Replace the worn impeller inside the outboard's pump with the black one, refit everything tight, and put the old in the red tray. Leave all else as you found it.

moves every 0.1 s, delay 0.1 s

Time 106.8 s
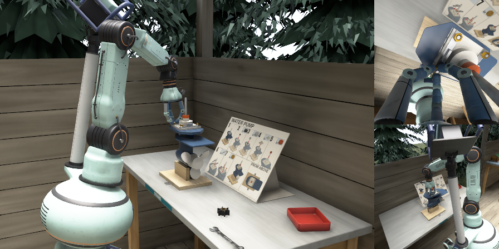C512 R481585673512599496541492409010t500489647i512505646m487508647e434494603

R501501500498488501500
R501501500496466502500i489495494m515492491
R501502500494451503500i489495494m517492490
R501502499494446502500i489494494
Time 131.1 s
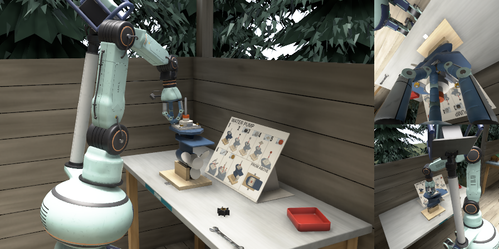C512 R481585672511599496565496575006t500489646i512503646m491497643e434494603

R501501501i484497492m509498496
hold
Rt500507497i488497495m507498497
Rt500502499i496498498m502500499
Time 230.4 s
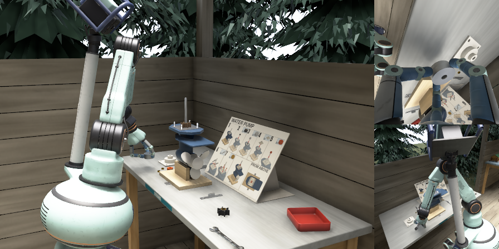C512 R444641708541589519580454539044t500483633i532519648m469518648e434510654

R498535503
R500521500
R500512500
hold
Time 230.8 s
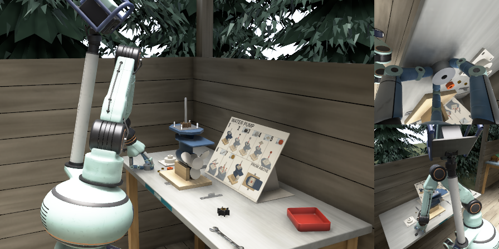C512 R443651709541589520580455539044t500483633i532519648m469518648e434516662

hold
hold
Ri507504501m493504501
hold
R501501500i507504501m493504501
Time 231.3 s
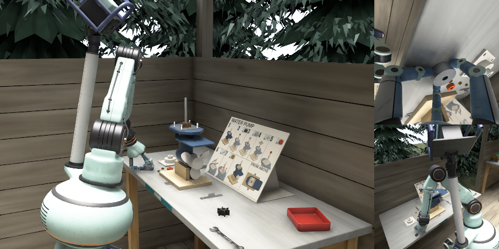C512 R443652709541589520580455539046t500483633i533520649m468519649e434517663

Ri505503500m495503500
Ri503502499m496502499
Ri501501499
hold
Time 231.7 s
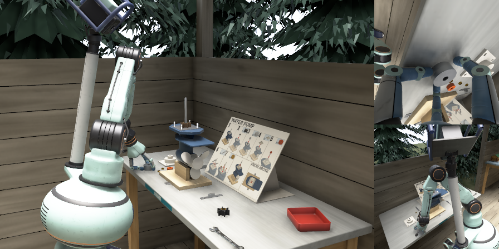C512 R443652709541589520580455539057t500483632i540524649m460523649e434517663

hold
hold
R500496500
R500492500
R500489500
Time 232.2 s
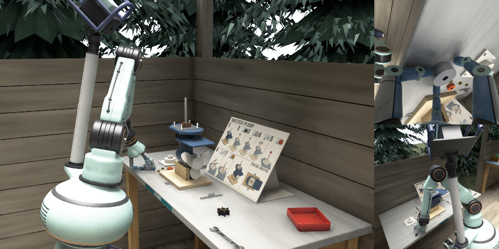C512 R443652709541589520580455539058t500483633i540524649m459524648e434517663

R499486500
R498477499500503501500
R497467498500507502500
R497455497500511504500i501500499m499500499
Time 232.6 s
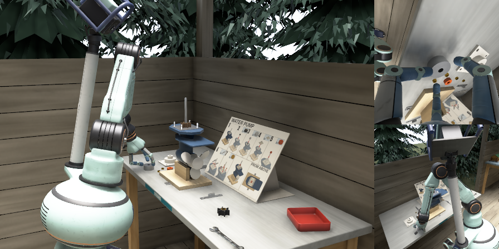C512 R443644709540589519581455538058t500483633i540524649m459524648e434512657

R499445496500515505500i502500499m499501499
R505440492500520505500i502500499m499501499
R511439489500524506500i501500499
R518443487499527506500m500500499
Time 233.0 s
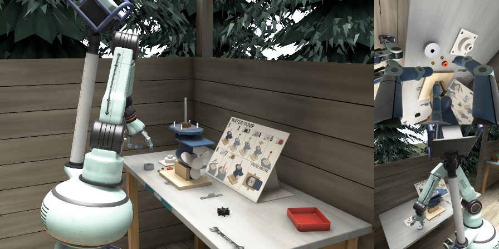C512 R443622706538592511590461518060t500483633i542524648m458524648e436502640

R525446485498530505500
R532449482498532503500
R538454479497534502500
R542460477496535500500
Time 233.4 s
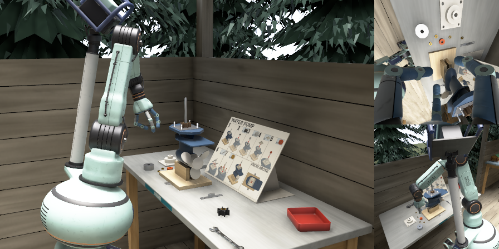C512 R453598699532595495592468478060t500483632i542524647m458524647e439498625

R546465475495537499500
R549472472495536497500
R550479470494535495500
R547487470494531493500
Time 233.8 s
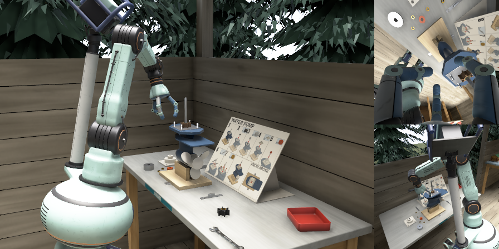C512 R472582688523594476570467437060t500483632i542524647m458524647e441497621

R540496473495524494500
R530502477496514496500
R520504483497506497500
R511503491
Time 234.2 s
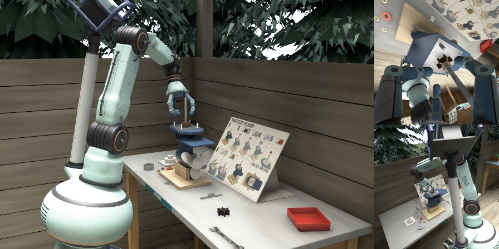C512 R489579676518591463541459419060t500483632i542524647m458524647e444498623

hold
hold
hold
hold
